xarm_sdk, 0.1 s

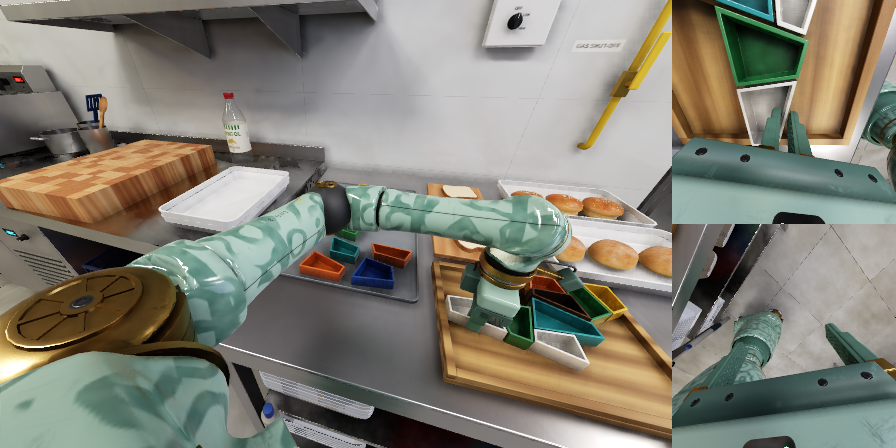R 348 -329 1087, 0 0 -100, -1 -100 0, 110. L 523 107 914, 2 1 -100, -92 -38 -2, 11. Base. Head 50 34. Camera 162 68 1301, 53 64 -56, 77 -64 0
right.set_servo_cartesian([348.1, -329.0, 1087.3, 179.9, 0.0, -0.4])
right.set_gripper_position(850)
left.set_servo_cartesian([522.6, 107.1, 913.6, -178.9, 0.4, -67.6])
left.set_gripper_position(87)
base.move(0.0, 0.0, 0.0)
head.move(50.3, 33.9)

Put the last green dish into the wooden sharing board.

right.set_servo_cartesian([348.2, -329.0, 1087.4, 179.9, -0.1, -0.4])
left.set_servo_cartesian([522.4, 107.7, 922.1, -178.9, 0.3, -67.6])
